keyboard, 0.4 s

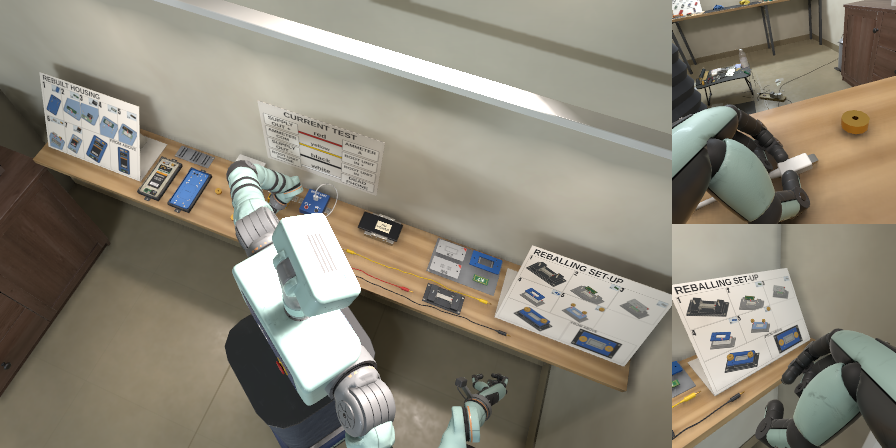R 410 1328 265, 2 72 69, 100 -5 3, 10, tips 15 23 90, 15 56 92, 5 37 62. L -277 1598 868, -56 81 17, 29 0 96, 3, tips 15 -27 89, 16 -50 90, 6 -36 60. Base. Camera 1592, 1 88 47, 100 -1 0

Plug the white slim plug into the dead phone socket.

L> d3 r16 x3 thumb 0 2 1 index -1 -1 1 middle 0 0 -3
